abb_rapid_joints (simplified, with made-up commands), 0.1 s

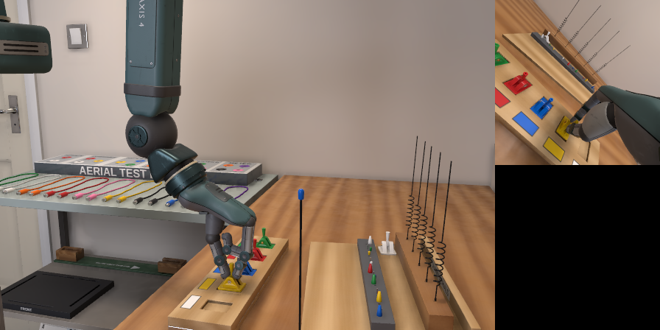R joints 88 70 115 -44 -6, 91 -458 50, -6 -5 -100, 12 -99 4, 0, tips 16 37 125, 16 54 126, 7 44 67. Torso joints 865. Base. Camera -522 -756 342, 90 40 -19, 40 -92 -1
MoveAbsJ [87.5,69.8,115.2,-44.5,-5.8], v10, fine, tool0;
g_MoveTo 0.0;
Set_thumb [15.6,37.2,124.6];
Set_index [16.3,53.8,125.8];
Set_middle [6.6,44.3,66.6];
Set_torso [865.5];
Set_base [0.0,0.0,0.0];

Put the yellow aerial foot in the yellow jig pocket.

MoveAbsJ [87.5,70.7,114.4,-44.5,-5.9], v40, fine, tool0;
g_MoveTo 0.1;
Set_thumb [16.7,43.0,123.1];
Set_index [17.2,48.0,124.0];
Set_middle [6.7,44.3,66.4];
